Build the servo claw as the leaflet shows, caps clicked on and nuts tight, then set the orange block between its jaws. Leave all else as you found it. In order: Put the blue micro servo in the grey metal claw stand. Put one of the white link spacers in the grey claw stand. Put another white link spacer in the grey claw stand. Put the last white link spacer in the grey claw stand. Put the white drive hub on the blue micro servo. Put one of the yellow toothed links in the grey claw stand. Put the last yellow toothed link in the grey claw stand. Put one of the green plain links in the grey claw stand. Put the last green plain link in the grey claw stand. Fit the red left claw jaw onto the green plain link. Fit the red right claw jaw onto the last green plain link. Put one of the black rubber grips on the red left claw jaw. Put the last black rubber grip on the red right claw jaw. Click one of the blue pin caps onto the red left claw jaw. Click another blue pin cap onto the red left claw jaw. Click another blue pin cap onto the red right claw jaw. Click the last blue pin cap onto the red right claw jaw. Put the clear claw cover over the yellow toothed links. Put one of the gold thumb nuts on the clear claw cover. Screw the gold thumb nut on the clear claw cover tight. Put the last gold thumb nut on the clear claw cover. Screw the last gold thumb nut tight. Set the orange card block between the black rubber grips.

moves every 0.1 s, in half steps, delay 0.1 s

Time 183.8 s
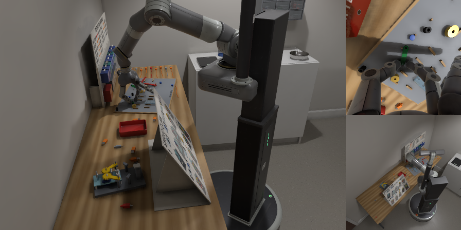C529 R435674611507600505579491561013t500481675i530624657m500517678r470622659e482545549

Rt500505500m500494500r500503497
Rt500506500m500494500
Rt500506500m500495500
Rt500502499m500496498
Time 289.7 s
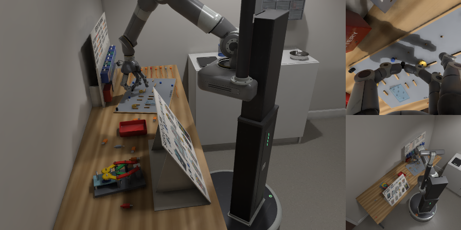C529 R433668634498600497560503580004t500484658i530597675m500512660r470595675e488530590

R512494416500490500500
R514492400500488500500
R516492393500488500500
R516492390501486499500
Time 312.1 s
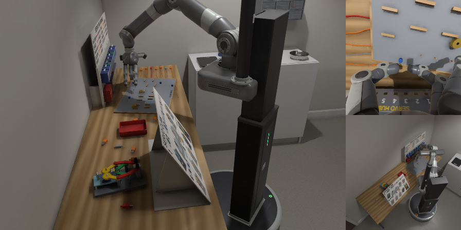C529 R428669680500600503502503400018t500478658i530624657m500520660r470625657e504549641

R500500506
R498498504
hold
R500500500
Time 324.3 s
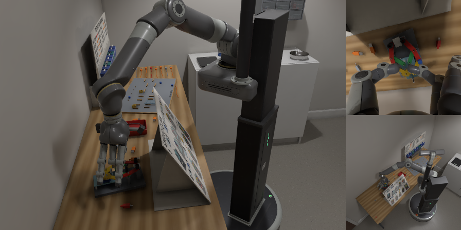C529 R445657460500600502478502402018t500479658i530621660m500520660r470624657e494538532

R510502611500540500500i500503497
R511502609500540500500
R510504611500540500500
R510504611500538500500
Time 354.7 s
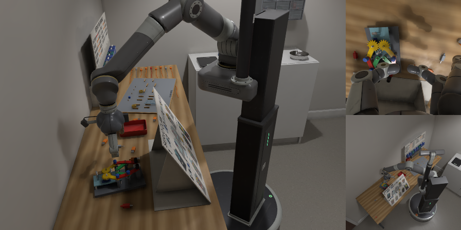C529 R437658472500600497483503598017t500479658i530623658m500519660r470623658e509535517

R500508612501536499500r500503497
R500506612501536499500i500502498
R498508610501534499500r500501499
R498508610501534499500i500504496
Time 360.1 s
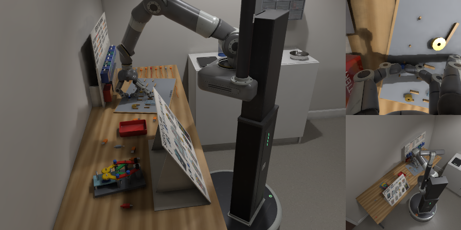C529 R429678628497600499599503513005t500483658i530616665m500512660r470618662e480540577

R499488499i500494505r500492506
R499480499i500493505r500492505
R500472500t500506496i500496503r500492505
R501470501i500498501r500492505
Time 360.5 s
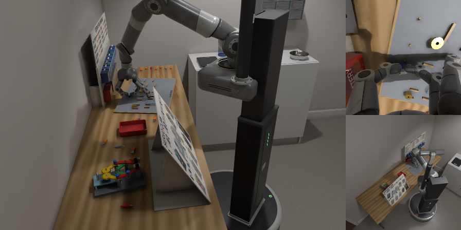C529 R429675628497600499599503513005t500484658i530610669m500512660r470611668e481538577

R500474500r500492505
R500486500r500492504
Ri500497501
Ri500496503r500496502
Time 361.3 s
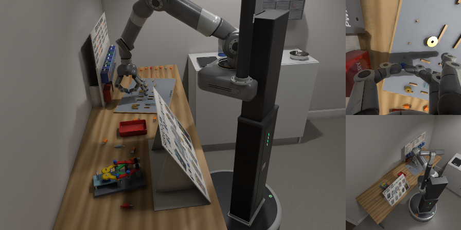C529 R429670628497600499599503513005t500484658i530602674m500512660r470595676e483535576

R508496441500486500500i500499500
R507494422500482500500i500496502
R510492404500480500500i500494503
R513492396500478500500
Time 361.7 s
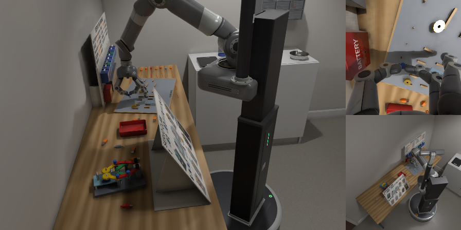C529 R430669616497600499597504522005t500484658i530601673m500512660r470594676e486531570

R513492393500476500500
R511494394501474499500
R510494393500476497500i500498501
R512492391499476499500
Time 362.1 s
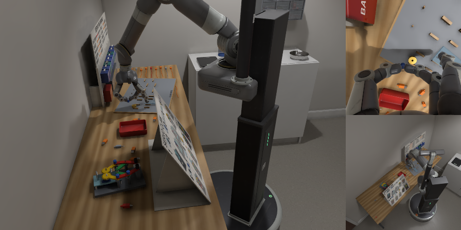C529 R433667592497600499592503540005t500484658i530597676m500512660r470594676e492525558

R513494393500476500500
R511492394500476500500
R513492393499476499500
R511494394499476499500
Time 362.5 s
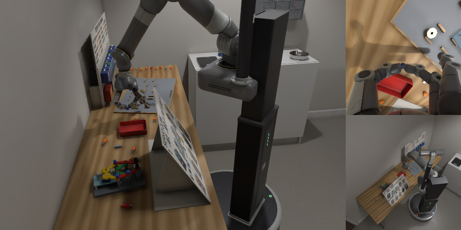C529 R435665568497600499583503556005t500484658i530595676m500512660r470594676e499522548

R510494393500476500500
R510492393500476500500
R512492391499476499500
R513492393497476500500
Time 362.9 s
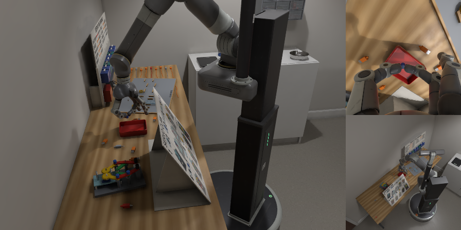C529 R438664541498600498569503572005t500484658i530595676m500512660r470594676e506521536

R511492394499476501500
R511492394500476500500
R512494391500476500500
R513494393500476500500
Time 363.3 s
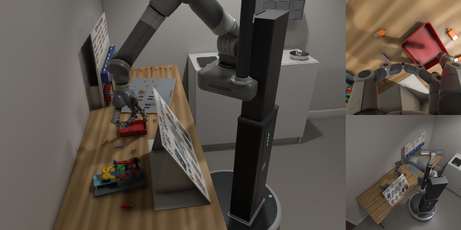C529 R441662521498600497557503582005t500484658i530595676m500512660r470594676e510522529

R513494393500476500500
R511492394499476501500
R510492393499476501500
R511494394499476499500
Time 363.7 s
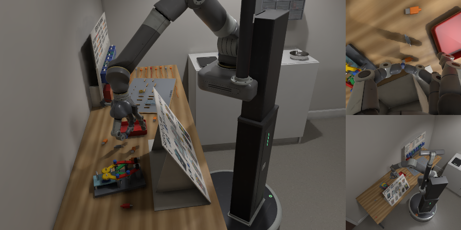C529 R443661497499600497540503591005t500484658i530595677m500512660r470594676e514525521

R511494397500476500500
R511494403499478501500
R510494420497482500500
R505496441499486501500
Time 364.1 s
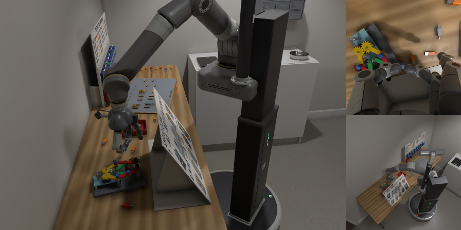C529 R446659471499600497521503598005t500484658i530595677m500512660r470594676e517533512

R503502462499490501500
R504508478
R500510492
R500508497
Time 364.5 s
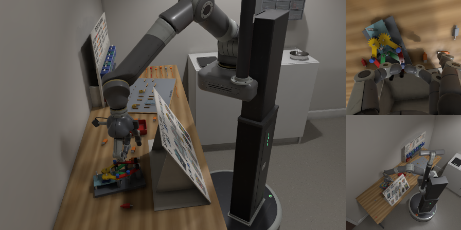C529 R447660464499600497516503599005t500484658i530595677m500512660r470594676e517536509

hold
R501502501500498500500
hold
hold
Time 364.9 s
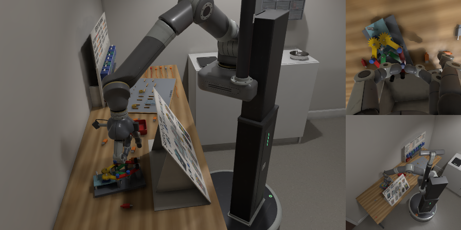C529 R447661463499600497515503599005t500484658i530595677m500512660r470594676e516536509

hold
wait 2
R499502501
R499506501501502499500
R501508501
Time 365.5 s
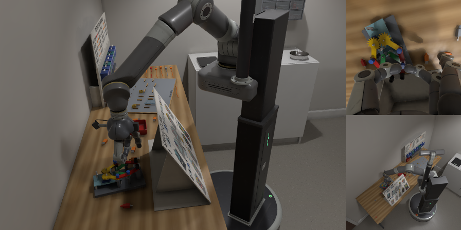C529 R447662464500600497515503599005t500484658i530595677m500512660r470594676e516536509

R501508501500500500500
R501508501
R500508500
R500508500
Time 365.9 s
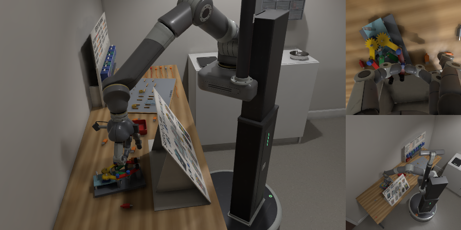C529 R447663464500600497515503599005t500484658i530595677m500512660r470594676e516537509

R500506500
R501508501
R501510501
hold
Rm500491496
R501506501
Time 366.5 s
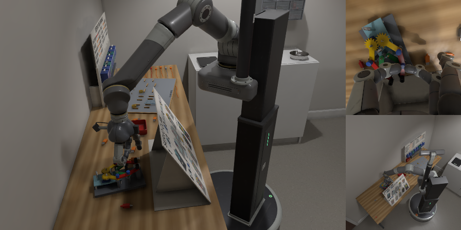C529 R447664464500600497515503599005t500483658i530595677m500512660r470594676e515538509

R501504501
hold
hold
R500504500
Rt500503498m500495498
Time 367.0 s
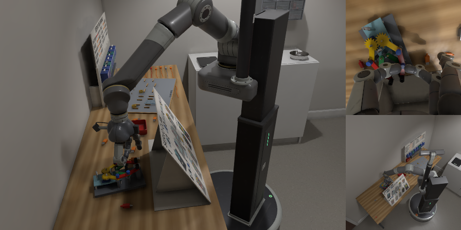C529 R447664464500600497515503599005t500483658i530595677m500512660r470594676e515538509

Rt500500499m500499500
Rt500498500m500501500
Rt500497500m500503500
Rt500496500m500504500
Rm500504500
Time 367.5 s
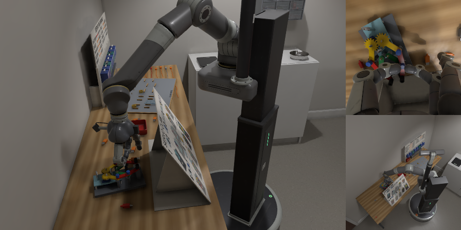C529 R447664464500600497515503599009t500481658i530595677m500513660r470594676e515538508

Rt500499500i500505497m500503500r500506497
Ri500517491r500516491
R501490501t500494500i500522486m500508500r500517491
R501472501t500485502i500520487m500516500r500516490
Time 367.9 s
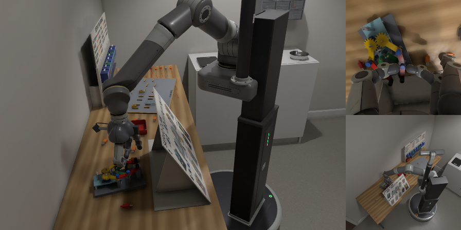C529 R447664464500600497515503599014t500479657i530607671m500517660r470604671e516537509

R499464517500490500500t500482504i500511491m500519504r500514490
R498470548500474500500t500486504i500510492r500512491
R495484578500460500500i500509492r500509493
R495496597501450499500i500505496
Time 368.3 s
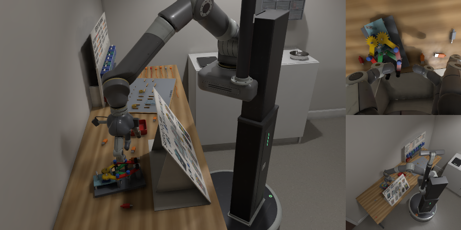C529 R447658468500600497506503600047t500464661i530619662m500535663r470620661e516532513

R497506606501446499500i500504496
R496510607503444500500i500502498r500501499
R496508607503442500500r500502498
R497508609501442499500
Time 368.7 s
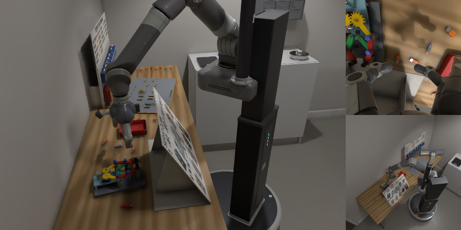C529 R446659491500600498465502594053t500461662i530624658m500537664r470623659e511524526

R498508610500444500500
R500508609501442501500
R504508608503440500500
R507508608503438500500
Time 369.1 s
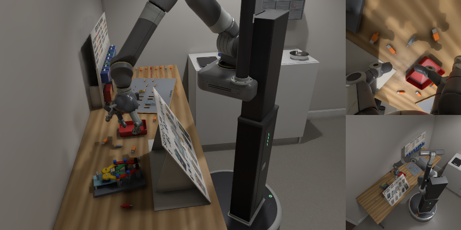C529 R445661518500600499424501565053t500461662i530624657m500537664r470623659e505517544

R511508609501438501500
R517506610501436504500r500503497
R520504607501434504500
R524506606501432501500
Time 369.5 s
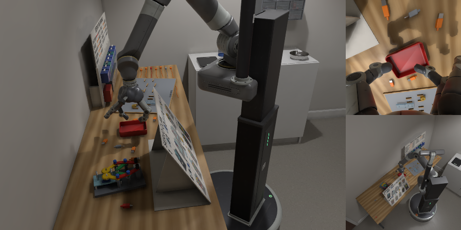C529 R447663540498600500404498526053t500461662i530624657m500537664r470623659e505514557

R527506603500432503500
R529504599498436504500
R532504593500438503500
R532504585500440503500
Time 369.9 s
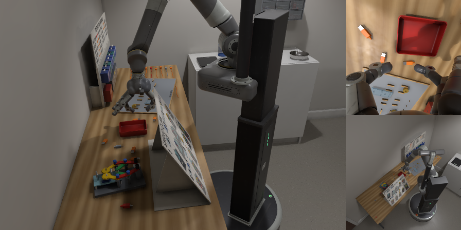C529 R453664562495600498403495474053t500461662i530624657m500537664r470622659e506510575

R531502581498444504500
R532502579497446503500
R532504576497446503500
R531504575497446503500
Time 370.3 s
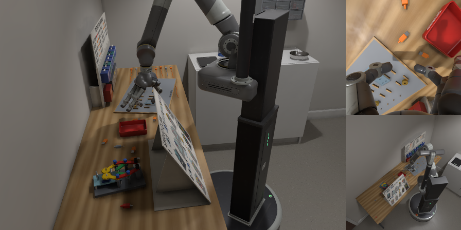C529 R461665583494600494428492431053t500461662i530624657m500537664r470622659e512509598

R531502575496446501500
R532502576496446501500
R531504572497450500500
R526508561497456500500
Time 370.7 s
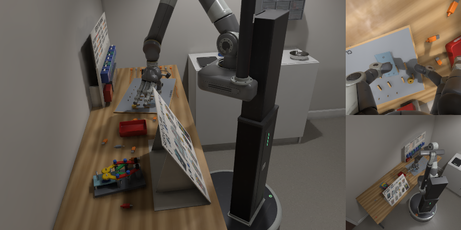C529 R468665599496599489463488408053t500461662i530624657m500537664r470622659e520511616

R517510545497468500500
R509516524500482500500
R504516510500492500500
R501510501
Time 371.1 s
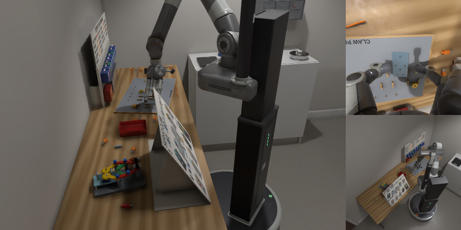C529 R471668607498599487484487402053t500461662i530624657m500537664r470622659e522515623

R500506503
hold
hold
hold
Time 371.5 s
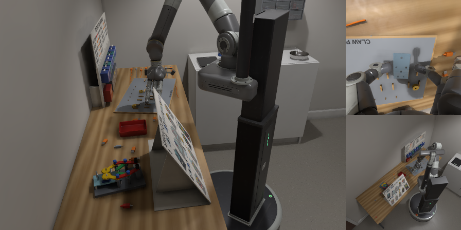C529 R471669608499599487484487402053t500461662i530624657m500537664r470622659e521515624

hold
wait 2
R499500499 B500500499
B499500498
R499500499 B499500497
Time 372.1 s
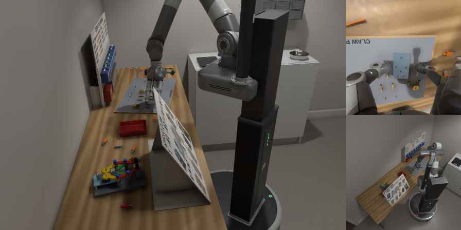C529 R471669608499599487483487402053t500461662i530624657m500537664r470622659e521515624

R499500499500498500500 B499500497
R496500498 B499500496
R494500497 B498500494
R494500497500498500500 B497500493
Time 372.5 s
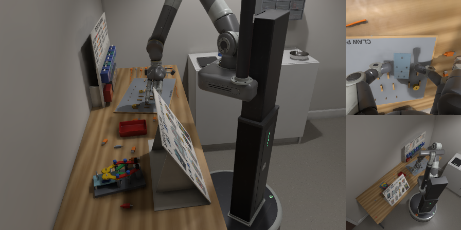C529 R471669608499599487483487402053t500461662i530624657m500537664r470622659e522516624

R493500495 B497500493
R492500494500498500500 B498500493
R490500493500496500500 B497500492
R490500493 B497500491
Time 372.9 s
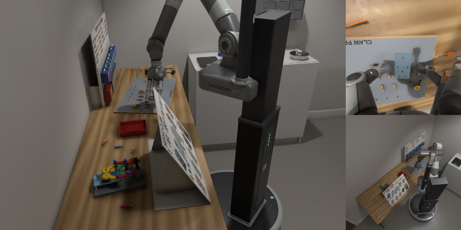C529 R471669609499599487483487402053t500461662i530624657m500537664r470622659e523516624

R492500491500498500500 B496500490
R489500491500496500500 B496500489
R488500492500496500500 B496500488
R486498491500496500500 B496500487
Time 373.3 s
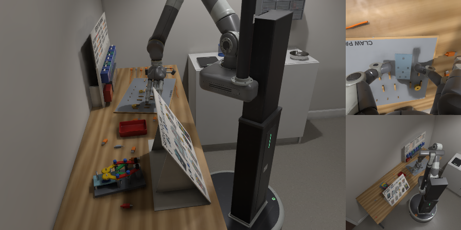C529 R472669609499599487482487402053t500461662i530624657m500537664r470622659e524517624

R485500489500496500500 B495500487
R485500487500494500500 B495500486
R485500487500494500500 B495500485
R482500487500494500500 B494500485
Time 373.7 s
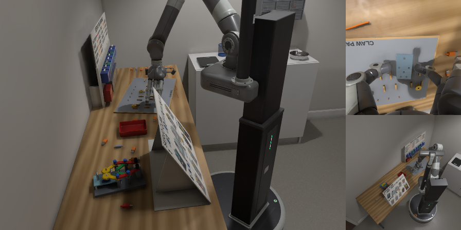C529 R472669610499599487482487403053t500461662i530624657m500537664r470622659e526518624

R482500487500494500500 B494500484
R482500484500494500500 B494500483
R481500485500494500500 B494500483
R479500484500494500500 B494500482
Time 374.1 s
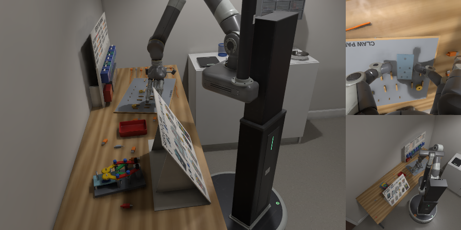C529 R472669610499599487481487403053t500461662i530624657m500537664r470622659e528519625

R480498481501494501500 B493500481
R478498482501494501500 B493500481
R478500482499492501500 B493500481
R478500482499492501500 B493500480
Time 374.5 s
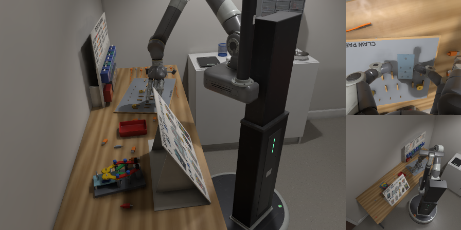C529 R472669611498599488481487403053t500461662i530624657m500537664r470622659e530520624

R478500482500492500500 B493500479
R477500481500492500500 B492500478
R475500479500492500500 B492500478
R477500478500492500500 B492500478
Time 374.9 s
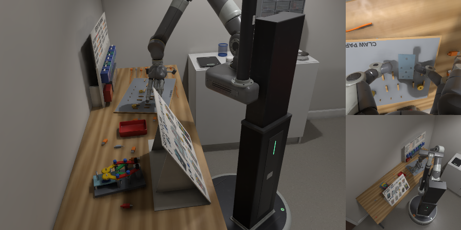C529 R473669612498599487480487403053t500461662i530624657m500537664r470622659e534522624

R474500478500492500500 B492500478
R474500478500492500500 B492500477
R474500478500490500500 B492500477
R473498479500490500500 B492500476
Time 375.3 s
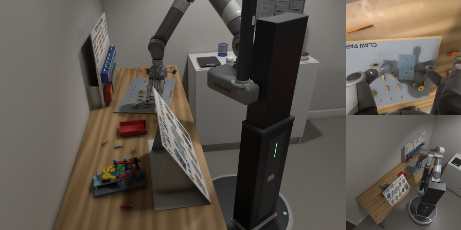C529 R473669612498599487480487403053t500461662i530624657m500537664r470622659e536524624

R473498476500492500500 B491500476
R473500476500492500500 B491500476
R473500473500490500500 B491500476
R473500476500490500500 B491500475
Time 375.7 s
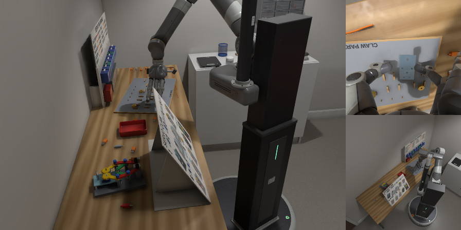C529 R473669612499599487480487403053t500461662i530624657m500537664r470622659e538525623

R471500478500490500500 B491500475
R473500476500490500500 B492500475
R471500475500490503500 B491500475
R471500475500490503500 B491500475
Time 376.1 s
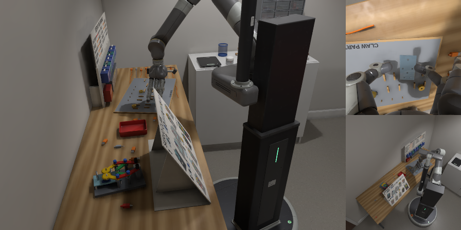C529 R474669613499599487480487403053t500461662i530624657m500537664r470622659e541527622

R471498472500490500500 B491500475
R470500473500490500500 B491500475
R468500475500490500500 B491500475
R471500475500492500500 B491500476
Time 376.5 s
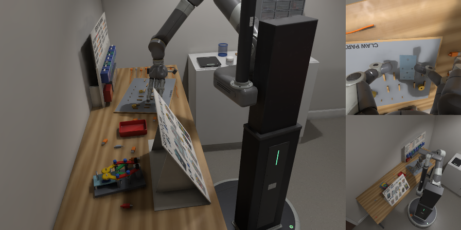C529 R474669612498599487480487403053t500461662i530624657m500537664r470622659e544530620

R471500475500490500500 B491500476
R473500473500490500500 B491500475
R473500476500490500500 B491500475
R473500476500490500500 B492500476
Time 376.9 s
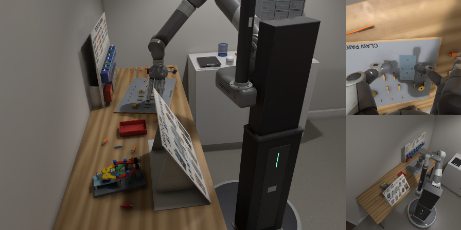C529 R474669612499599487480487403053t500461662i530624657m500537664r470622659e546532619

R471500475500490500500 B492500476
R471498475500492500500 B491500476
R474500475501492501500 B491500476
R474500475501490501500 B492500476
